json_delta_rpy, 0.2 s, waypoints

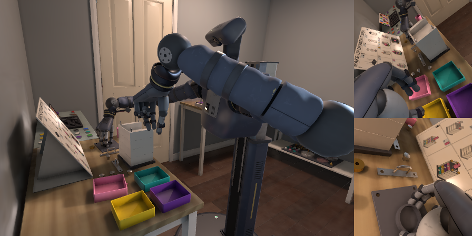R 576 -285 19, 0 0 -100, 41 91 0, 46, tips 15 16 124, 24 77 125, 6 77 125, -10 40 62, -21 40 56. L 420 249 268, 0 0 -100, -34 94 0, 26, tips 15 -26 124, 24 -67 125, 6 -67 125, -10 -40 66, -21 -39 60. Base. Camera 517 763 437, -29 -92 -26, -96 29 3

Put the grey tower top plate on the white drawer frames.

{"right": {"position": {"x": 0.0, "y": 0.0, "z": 10.0}, "rotation": {"roll": -0.3, "pitch": -0.1, "yaw": -0.4}, "grip": 0.33, "thumb": {"thumb_x": 1.0, "thumb_y": 17.4, "thumb_z": -3.0}, "index": {"index_x": -0.8, "index_y": -8.9, "index_z": -1.1}, "middle": {"middle_x": -0.1, "middle_y": -9.1, "middle_z": -2.1}, "ring": {"ring_x": 0.1, "ring_y": 1.0, "ring_z": -4.9}, "little": {"little_x": 0.0, "little_y": 0.2, "little_z": -2.5}}, "left": {"position": {"x": 0.6, "y": -0.9, "z": 0.2}, "rotation": {"roll": -0.3, "pitch": -0.3, "yaw": 0.0}, "thumb": {"thumb_x": 0.2, "thumb_y": 0.1, "thumb_z": 0.0}, "index": {"index_x": 0.0, "index_y": -0.1, "index_z": 0.0}, "middle": {"middle_x": -0.2, "middle_y": -0.8, "middle_z": 0.0}, "ring": {"ring_x": 0.0, "ring_y": -0.3, "ring_z": -0.1}, "little": {"little_x": 0.3, "little_y": 0.1, "little_z": 0.0}}, "base": {"forward": 0.1, "left": 0.0, "turn_left": 0.0}}
